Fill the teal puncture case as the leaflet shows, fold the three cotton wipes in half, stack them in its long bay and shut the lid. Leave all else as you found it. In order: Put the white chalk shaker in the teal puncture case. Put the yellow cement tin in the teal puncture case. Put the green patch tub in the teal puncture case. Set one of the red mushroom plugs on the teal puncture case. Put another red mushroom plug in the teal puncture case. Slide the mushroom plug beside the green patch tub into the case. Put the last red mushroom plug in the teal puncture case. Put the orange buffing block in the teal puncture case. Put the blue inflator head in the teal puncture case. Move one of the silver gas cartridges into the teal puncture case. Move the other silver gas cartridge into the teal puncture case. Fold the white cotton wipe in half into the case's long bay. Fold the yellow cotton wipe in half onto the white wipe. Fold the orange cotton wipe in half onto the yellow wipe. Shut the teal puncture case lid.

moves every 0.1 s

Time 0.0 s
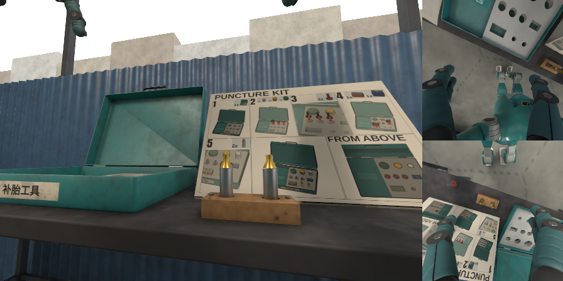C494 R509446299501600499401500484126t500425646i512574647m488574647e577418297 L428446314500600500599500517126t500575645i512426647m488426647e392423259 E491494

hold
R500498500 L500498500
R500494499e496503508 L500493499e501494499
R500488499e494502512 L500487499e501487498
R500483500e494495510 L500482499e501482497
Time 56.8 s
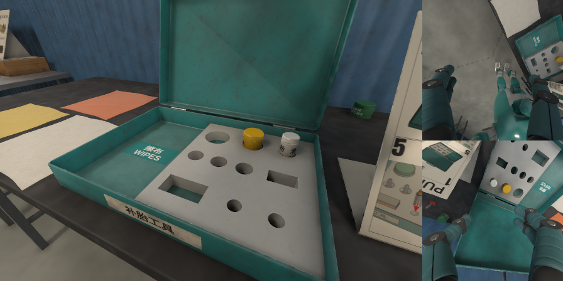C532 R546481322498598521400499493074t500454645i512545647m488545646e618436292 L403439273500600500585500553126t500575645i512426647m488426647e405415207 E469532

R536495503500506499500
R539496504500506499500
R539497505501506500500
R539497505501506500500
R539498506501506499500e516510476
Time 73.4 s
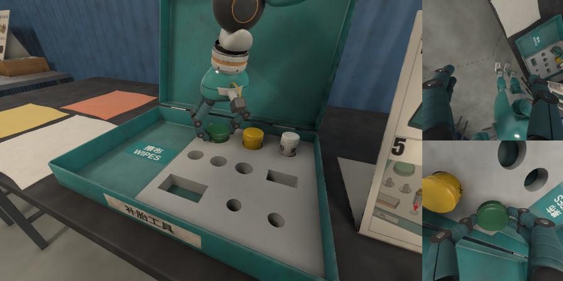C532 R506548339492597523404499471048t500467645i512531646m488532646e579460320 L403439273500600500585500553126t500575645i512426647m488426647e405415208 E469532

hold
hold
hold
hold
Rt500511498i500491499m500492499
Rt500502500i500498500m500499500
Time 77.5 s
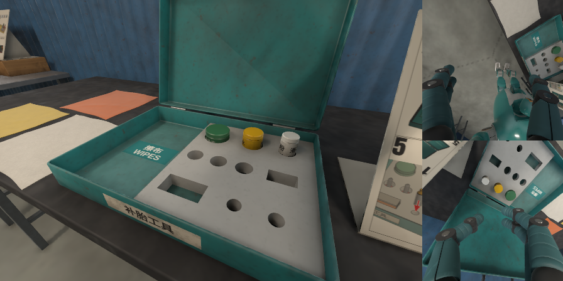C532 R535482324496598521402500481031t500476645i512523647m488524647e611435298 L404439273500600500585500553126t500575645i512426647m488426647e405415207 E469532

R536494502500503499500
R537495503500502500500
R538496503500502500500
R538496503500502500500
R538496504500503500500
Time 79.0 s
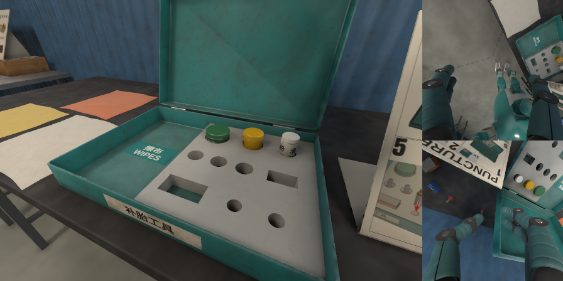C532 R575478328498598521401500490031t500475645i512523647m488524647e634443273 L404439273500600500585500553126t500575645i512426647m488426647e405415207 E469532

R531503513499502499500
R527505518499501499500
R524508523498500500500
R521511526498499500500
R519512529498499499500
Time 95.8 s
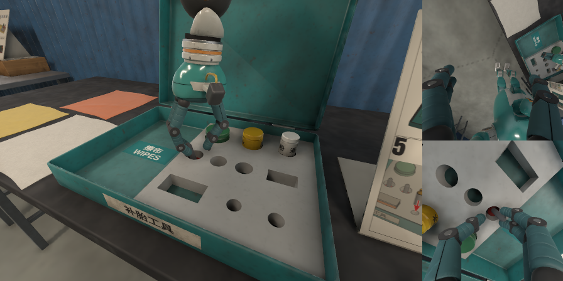C532 R495547321492600495408491463027t500478646i512522647m488520646e569461321 L404439273500600500585500553126t500575645i512426647m488426647e405415207 E469532

hold
Rm500505500
hold
Ri500499500m500500501
Rm500498501
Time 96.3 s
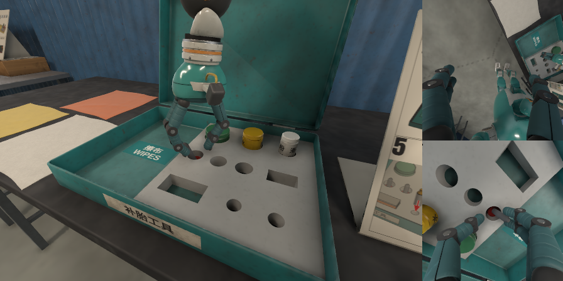C532 R495547321492600495408491463033t500477646i512525646m488528646e569461321 L404439273500600500585500553126t500575645i512426647m488426647e405415207 E469532

Ri500498500m500497500
Ri500498501m500496500
R500494500i500498501m500496500
R500485500i500498501m500496500
R500475500i500498500m500496500
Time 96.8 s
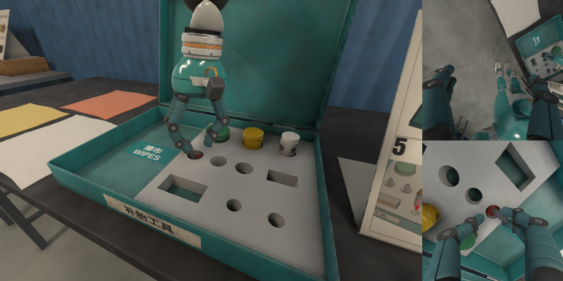C532 R495544321492600495408491463029t500477646i512523647m488524647e570459321 L404439273500600500585500553126t500575645i512426647m488426647e405415207 E469532

R501467499
R502462499
R503463499
R506464499500501500500
R510464497501502500500m500500499e512479494
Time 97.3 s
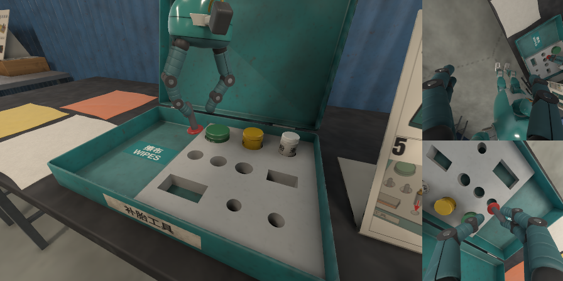C532 R497524321492600495407491463028t500477646i512522647m488521647e575450319 L403439273500600500585500553126t500575645i512426647m488426647e405415207 E469532

R514466495503503499500e515478492
R517468495504504499500e517481491
R519467494504504499500m500501500
R522470493504504499500i500501500
R522469494505504499500
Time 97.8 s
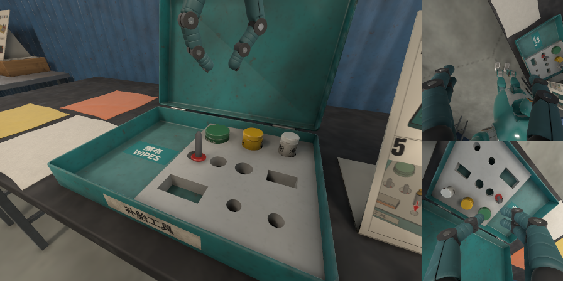C532 R506506318493600503405494469028t500477646i512522647m488521646e585440314 L403439273500600500585500553126t500575645i512426647m488426647e405415208 E469532

R522469494504505499500
R522469493504505499500
R522471494504504498500
R524473495504504498500
R526476497505504499500
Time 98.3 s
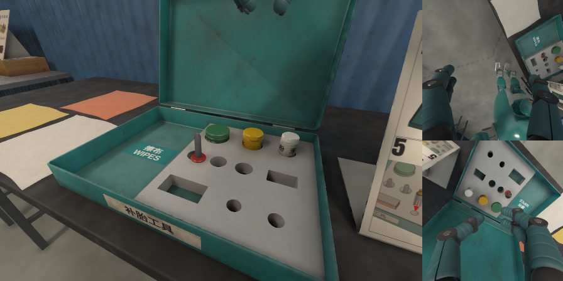C532 R519490315496599512403498477028t500477646i512522647m488521646e596434307 L404439273500600500585500553126t500575645i512426647m488426647e405415207 E469532

R529480499504504499500
R531484500502505500500
R533489502501505500500
R535492504500504499500
R537495505500504499500
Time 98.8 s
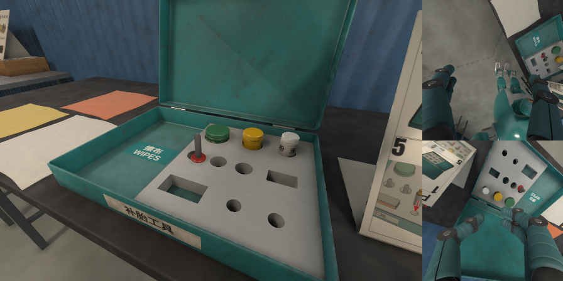C532 R536482316497599516401499485028t500477646i512522647m488521646e612434297 L404439273500600500585500553126t500575645i512426647m488426647e405415207 E469532

R538496506501505500500
R538496506501505500500
R539496506501505500500
R538497506501504500500
R538497507501504499500
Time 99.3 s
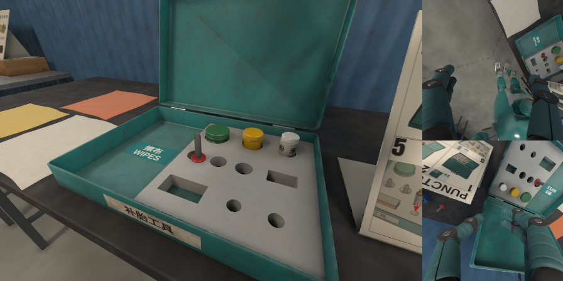C532 R557480319498598518400499494028t500477646i512522647m488521646e627439283 L404439273500600500585500553126t500575645i512426647m488426647e405415207 E469532

R538497506501505499500e518511476
R538497506501505500500
R527497504501503500500
R512499502
hold
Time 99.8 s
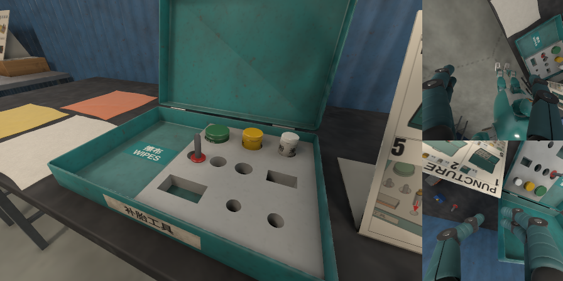C532 R573478322499598520400499500028t500477646i512522647m488521646e634443272 L404439273500600500585500553126t500575645i512426647m488426647e405415207 E469532

hold
hold
hold
R516500503500502500500
R531500507500504500500
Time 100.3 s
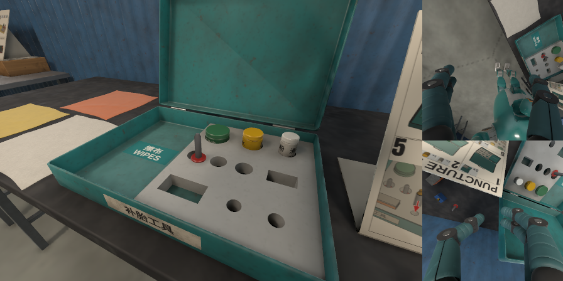C532 R576478322500598519400500501028t500477646i512522647m488521646e635444271 L404439273500600500585500553126t500575645i512426647m488426647e405415207 E469532

R536501510501505500500
R535503513500504500500
R534505515499504500500
R532507517499504500500e503505494
R531510520498504500500
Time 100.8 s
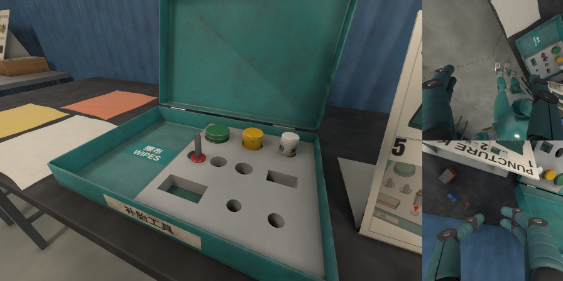C532 R595481330501598518400499509028t500477646i512522647m488521646e638447263 L403439273500600500585500553126t500575645i512426647m488426647e405415207 E469532

R530511521498503500500
R530512521498503500500
R530512522499504500500
R530512521499504500500
R530512521498503500500
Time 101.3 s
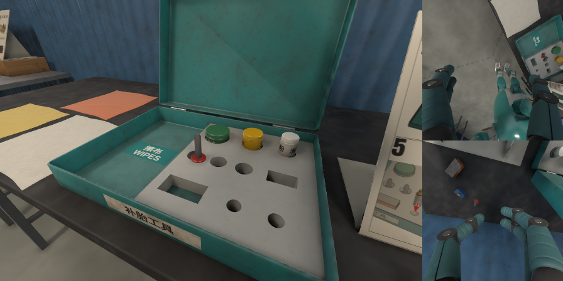C532 R611487341501599514401499516028t500477646i512522647m488521646e637446265 L403439273500600500585500553126t500575645i512426647m488426647e405415207 E469532

R530513522498503500500
R529513522498504500500
R527515520499504500500e495502514
R525518518498503500500
R523522517498502500500
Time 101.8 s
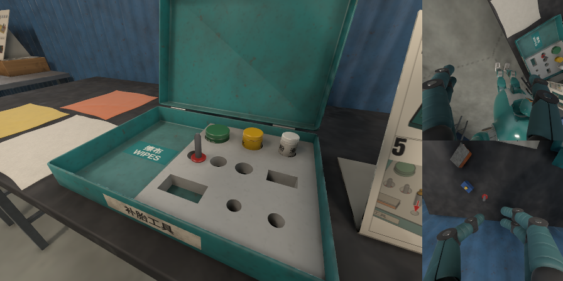C532 R627495352501600510402499522028t500477646i512522647m488521646e634445273 L403439273500600500585500553126t500575645i512426647m488426647e405415208 E469532

R521525515497501500500
R518529513496500500500
R515533511496500501500
R512535509496500501500
R510536508496500501500
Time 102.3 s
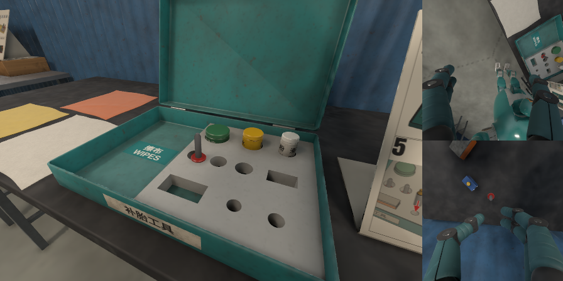C532 R636512359500600502403499523028t500477646i512522647m488521646e628444284 L404439273500600500585500553126t500575645i512426647m488426647e405415207 E469532

R507537506497500500500
R505537503
R503538501
R501537500
R499528500
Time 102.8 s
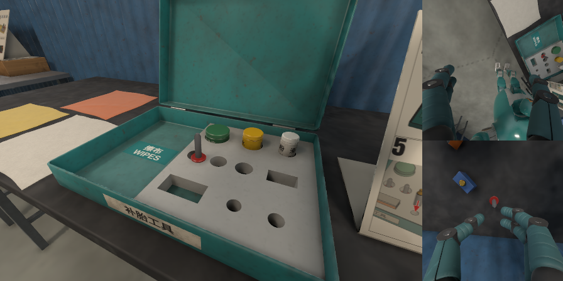C532 R639532360500600499403500523028t500477646i512522647m488521646e622448292 L404439273500600500585500553126t500575645i512426647m488426647e405415207 E469532

R499518501
R500509500
hold
R500500500
hold
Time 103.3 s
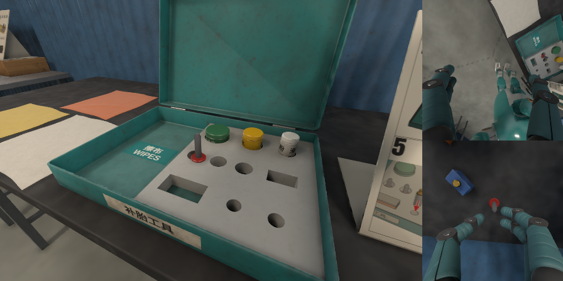C532 R639537360500600500403500523028t500477646i512522647m488521646e622449294 L404439273500600500585500553126t500575645i512426647m488426647e405415207 E469532

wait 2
Rt500498501i500502501m500503502
Rt500485504i500515503m500516504
Rt500470504i500532503m500534504
Rt500457500i500540500m500543500
Rt500462496i500538496m500538496
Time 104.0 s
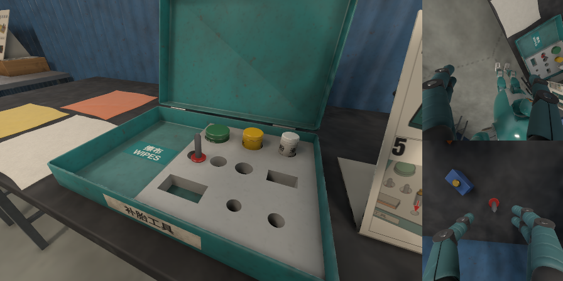C532 R639537360500600500403500523083t500450650i512549651m488550651e621449294 L404439273500600500585500553126t500575645i512426647m488426647e405415207 E469532

Ri500525496
Rt500488497m500511497
hold
hold
R500501500t500503500i500497500m500498500
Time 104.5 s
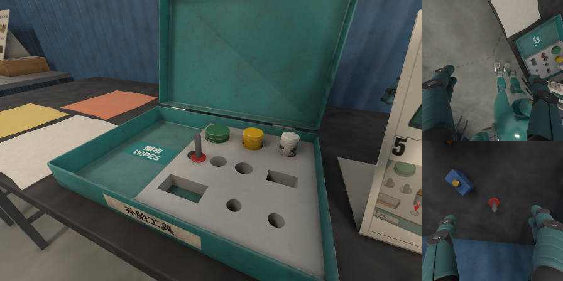C532 R639537360500600500403500523126t500424646i512574647m488574647e622449294 L404439273500600500585500553126t500575645i512426647m488426647e405415207 E469532

Rt500511500i500489500m500489500
R500502500t500512500i500488500m500488500
R500503500t500510499i500489499m500489499
R500504500t500508499i500489499m500489499
R500503500t500506500i500489500m500489500
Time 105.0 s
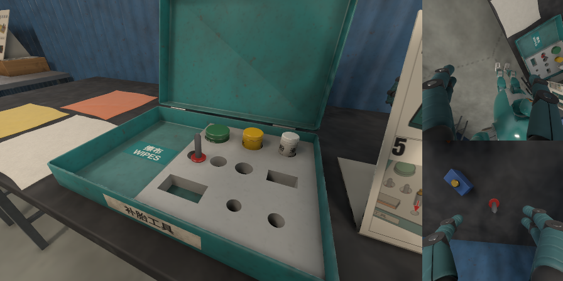C532 R639539360500600500403500523103t500439646i512558646m488559646e621450294 L404439273500600500585500553126t500575645i512426647m488426647e405415207 E469532

R500503500t500506500i500488500m500488500
R499503500t500506500i500487500m500487500
R499503500t500507500i500488500m500488500
R500503500t500508500i500488500m500488500
R500503500t500509500i500488500m500488500
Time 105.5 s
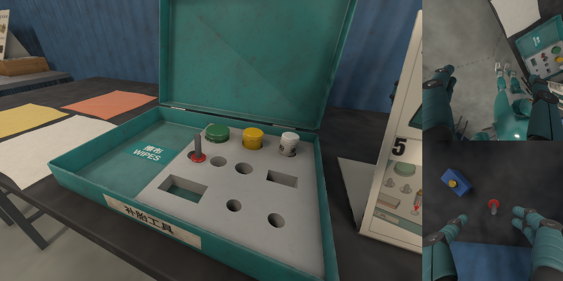C532 R638540360500600500403500523076t500448646i512541646m488541646e621450295 L404439273500600500585500553126t500575645i512426647m488426647e405415207 E469532

R500503500t500509500i500488500m500488500
R500503500t500509500i500488500m500488500
R500503500t500509500i500488500m500488500
R500503500t500511500i500494500m500494500
R500503500t500512500i500495500m500495500
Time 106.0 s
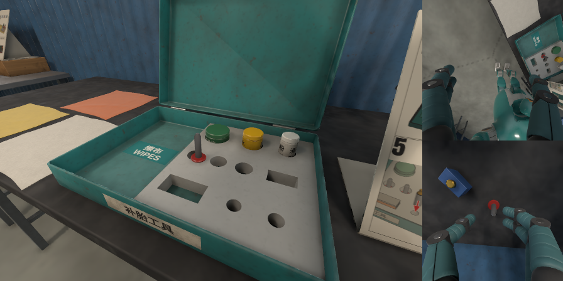C532 R638542360500600500403500523045t500462646i512524647m488525647e621451296 L404439273500600500585500553126t500575645i512426647m488426647e405415207 E469532

R500503500t500512500i500497500m500497500
R500503500t500512500i500497500m500497500
R500503500t500503499i500496499m500496499
R500503500t500503500i500499500m500499500
R499503500t500503499i500499500m500499500
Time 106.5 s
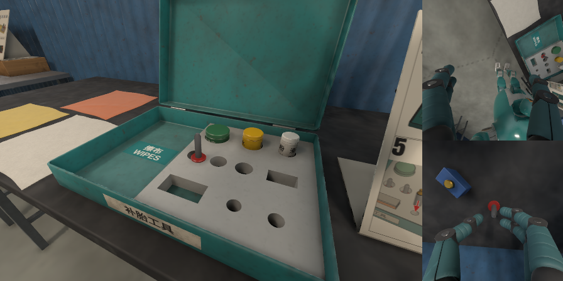C532 R639544360500600500403500523029t500474645i512520646m488520646e620452296 L404439273500600500585500553126t500575645i512426647m488426647e405415207 E469532

R499503500t500507498i500497499m500497499
R500503500t500501500i500499500m500499500
R500503500t500503499i500497499m500497499
R500503500t500499501i500502501m500502501
R500504500500500501500
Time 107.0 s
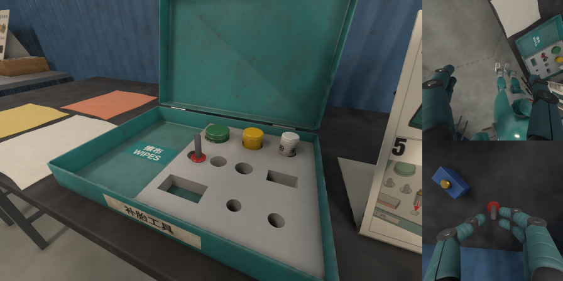C532 R638545360500600500403500523023t500479644i512519646m488519646e620452297 L404439273500600500585500553126t500575645i512426647m488426647e405415207 E469532

R500503500
R500503500
R500503500
R500503500
R500503500
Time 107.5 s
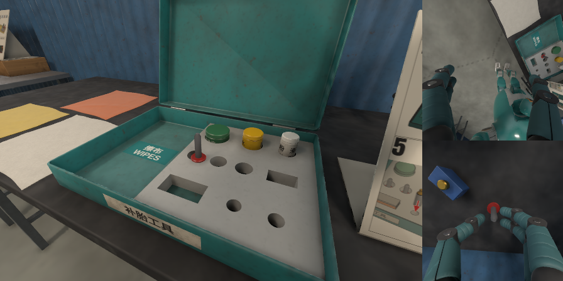C532 R638547360499600500403499523026t500478645i512521647m488521647e619453297 L404439273500600500585500553126t500575645i512426647m488426647e405415207 E469532

R500503500
hold
R500501501
hold
hold
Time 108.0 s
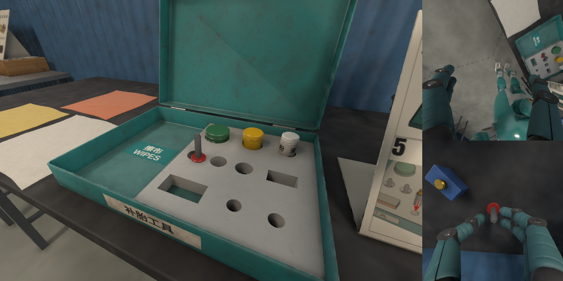C532 R638548361499600500403499523026t500478645i512521647m488521647e619454298 L404439273500600500585500553126t500575645i512426647m488426647e405415207 E469532

hold
Rt500504500i500495500m500495500
hold
Rt500504500i500495500m500495500
Rt500504500i500495500m500495500
Rt500504500i500495500m500495500
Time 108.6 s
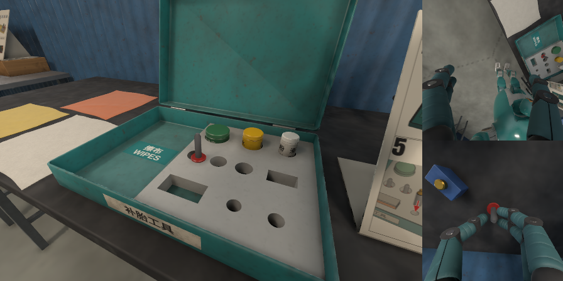C532 R638548361499600500403499523015t500483645i512515647m488515647e619454298 L404439273500600500585500553126t500575645i512426647m488426647e405415207 E469532

Rt500504500i500495500m500495500
Rt500504500i500495500m500495500
Rt500504500i500495500m500495500
Rt500504500i500495500m500495500
Rt500505500i500494500m500494500
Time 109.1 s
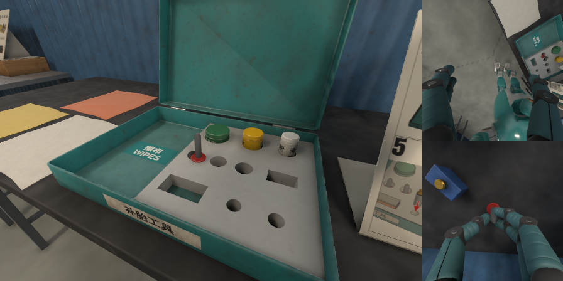C532 R638548361499600500403499523004t500488646i512509647m488508647e619454298 L404439273500600500585500553126t500575645i512426647m488426647e405415207 E469532

Rt500502499i500498499m500498499
Rt500502498i500498498
hold
Rt500505499i500496499m500497499
hold
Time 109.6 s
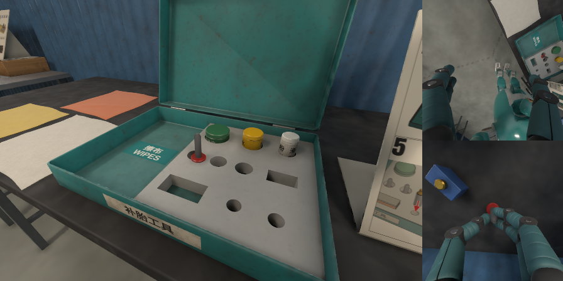C532 R638548361499600500403499523002t500489645i512508647m488508647e619454298 L404439273500600500585500553126t500575645i512426647m488426647e405415207 E469532

hold
hold
hold
R500492500
R500481499
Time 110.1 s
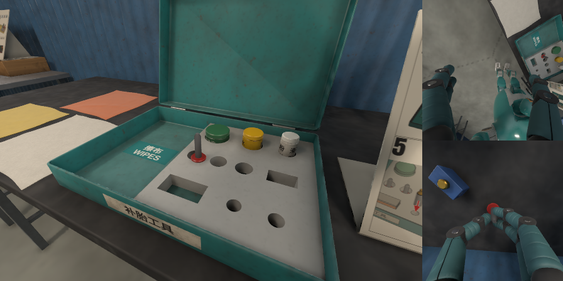C532 R638545360499600500403499523001t500490646i512508647m488507647e619453297 L404439273500600500585500553126t500575645i512426647m488426647e405415207 E469532

R500470499
R499464499
R499461499
R498461498500500500500
R497462497501500499500
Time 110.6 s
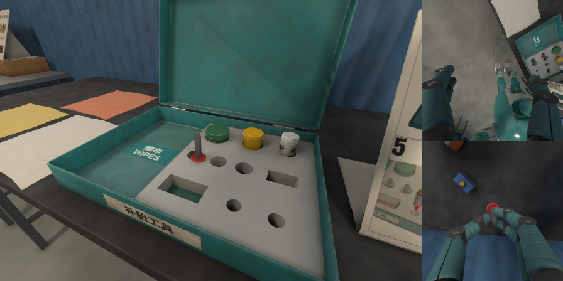C532 R638525360500600500403499523001t500490646i512508647m488507647e624447290 L404439273500600500585500553126t500575645i512426647m488426647e405415207 E469532

R495462495502500499500
R493463493502499500500
R491463492503499500500
R490463491503499499500
R489464490503499499500
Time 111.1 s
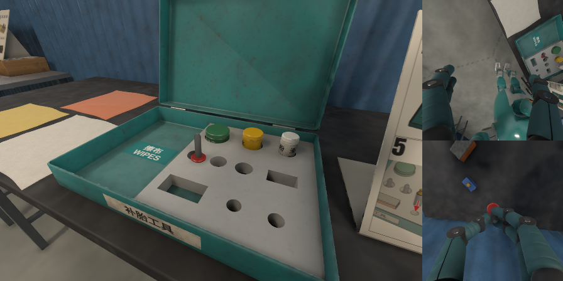C532 R633505356501600506402500521001t500490646i512508647m488507647e630443279 L404439273500600500585500553126t500575645i512426647m488426647e405415207 E469532

R488466490503499499500
R486468489503499499500
R483471487503498499500
R481474485502498500500i500495498
R478478484502497500500
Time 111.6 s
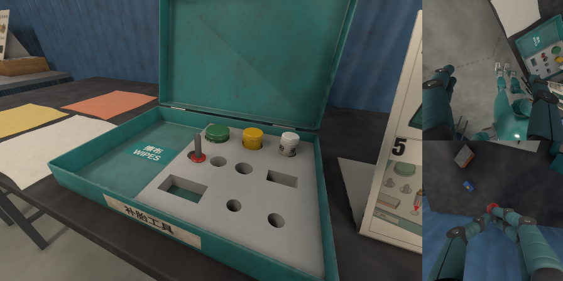C532 R624489349502599512402500518001t500490646i512508647m488507647e634442270 L404439273500600500585500553126t500575645i512426647m488426647e405415207 E469532

R475480483502495500500
R472483481502495500500
R471485480502495500500e504504490
R471486480502495500500e504505492
R470486480502495500500
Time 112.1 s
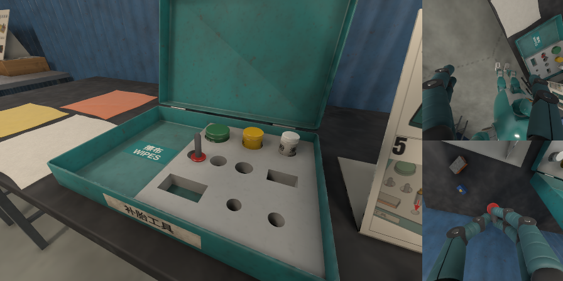C532 R608479339502599517400500509001t500490646i512508647m488507647e637443264 L404439273500600500585500553126t500575645i512426647m488426647e405415208 E469532

R470486480502496500500
R469487479502496500500
R469487480502495500500
R470488481502495500500
R469491482502495501500
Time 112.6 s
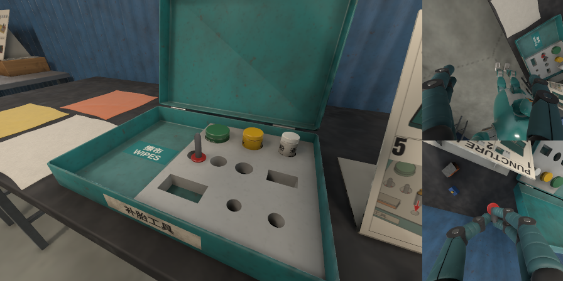C532 R592473328501598522400501500001t500490646i512508647m488507647e637443262 L404439273500600500585500553126t500575645i512426647m488426647e405415207 E469532

R467493483501495501500
R466496485500495500500e494499516
R468498488499496500500
R479499493499497500500
hold
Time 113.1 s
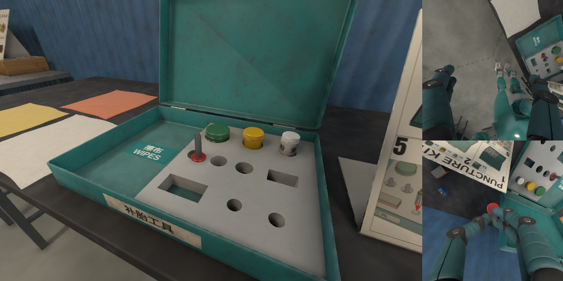C532 R577470321499598522400501493001t500490646i512508647m488507647e635441269 L404439273500600500585500553126t500575645i512426647m488426647e405415207 E469532

hold
hold
R484502496499498500500
R468504492498496500500
R462505490498495500500
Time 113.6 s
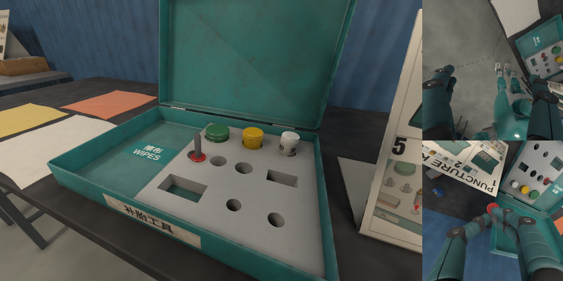C532 R568472319498598520401501489001t500490646i512508647m488507647e632440273 L404439273500600500585500553126t500575645i512426647m488426647e405415208 E469532

R462504490498495500500
R463504490498495500500
R463505490499495500500
R462505491499495500500
R463505491498495500500
